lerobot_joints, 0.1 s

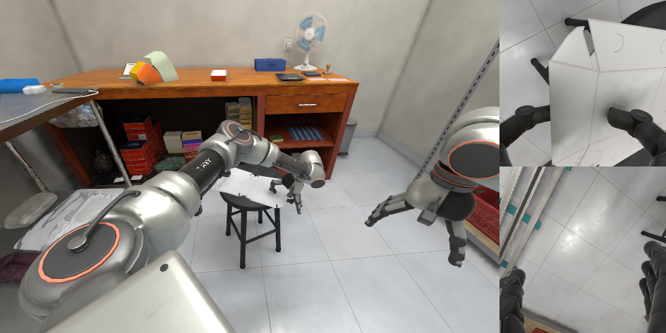R joints 100 13 -85 99 101 -96 -2, 544 12 731, 0 0 -100, 0 100 0, 126, tips 0 -75 145, 23 74 147, 0 74 147, -23 74 147. L joints 90 32 -122 71 88 -81 -28, 658 435 481, -16 39 -91, -34 84 42, 48, tips 0 34 129, 23 -103 129, 0 -32 131, -23 -100 131. Torso joints 342. Base. Camera 111 64 1090, 57 59 -56, 72 -69 0
{"right_j1.pos": 99.7, "right_j2.pos": 12.5, "right_j3.pos": -84.5, "right_j4.pos": 99.1, "right_j5.pos": 100.6, "right_j6.pos": -95.9, "right_j7.pos": -2.4, "right_grip.pos": 100, "right_thumb_x.pos": 0.0, "right_thumb_y.pos": -75.3, "right_thumb_z.pos": 145.1, "right_index_x.pos": 23.0, "right_index_y.pos": 73.6, "right_index_z.pos": 146.7, "right_middle_x.pos": 0.0, "right_middle_y.pos": 73.6, "right_middle_z.pos": 146.7, "right_ring_x.pos": -23.0, "right_ring_y.pos": 73.6, "right_ring_z.pos": 146.7, "left_j1.pos": 89.7, "left_j2.pos": 32.3, "left_j3.pos": -122.0, "left_j4.pos": 70.6, "left_j5.pos": 88.2, "left_j6.pos": -81.4, "left_j7.pos": -28.0, "left_grip.pos": 38, "left_thumb_x.pos": 0.0, "left_thumb_y.pos": 33.7, "left_thumb_z.pos": 128.6, "left_index_x.pos": 23.0, "left_index_y.pos": -102.5, "left_index_z.pos": 129.1, "left_middle_x.pos": 0.0, "left_middle_y.pos": -31.8, "left_middle_z.pos": 130.7, "left_ring_x.pos": -23.0, "left_ring_y.pos": -100.3, "left_ring_z.pos": 131.3, "t1.pos": 341.6, "forward.pos": 0.0, "left.pos": 0.0, "turn_left.pos": 0.0}

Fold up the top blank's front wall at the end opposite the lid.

{"right_j1.pos": 99.7, "right_j2.pos": 12.4, "right_j3.pos": -84.5, "right_j4.pos": 98.9, "right_j5.pos": 100.6, "right_j6.pos": -96.0, "right_j7.pos": -2.4, "right_grip.pos": 100, "right_thumb_x.pos": 0.0, "right_thumb_y.pos": -75.3, "right_thumb_z.pos": 145.1, "right_index_x.pos": 23.0, "right_index_y.pos": 73.6, "right_index_z.pos": 146.8, "right_middle_x.pos": 0.0, "right_middle_y.pos": 73.6, "right_middle_z.pos": 146.8, "right_ring_x.pos": -23.0, "right_ring_y.pos": 73.6, "right_ring_z.pos": 146.8, "left_j1.pos": 89.7, "left_j2.pos": 34.1, "left_j3.pos": -120.7, "left_j4.pos": 71.9, "left_j5.pos": 88.7, "left_j6.pos": -79.5, "left_j7.pos": -28.7, "left_grip.pos": 38, "left_thumb_x.pos": 0.0, "left_thumb_y.pos": 34.2, "left_thumb_z.pos": 128.9, "left_index_x.pos": 23.0, "left_index_y.pos": -102.7, "left_index_z.pos": 129.0, "left_middle_x.pos": 0.0, "left_middle_y.pos": -31.9, "left_middle_z.pos": 130.6, "left_ring_x.pos": -23.0, "left_ring_y.pos": -103.1, "left_ring_z.pos": 128.0, "t1.pos": 341.6, "forward.pos": 0.1, "left.pos": -0.1, "turn_left.pos": 0.0}
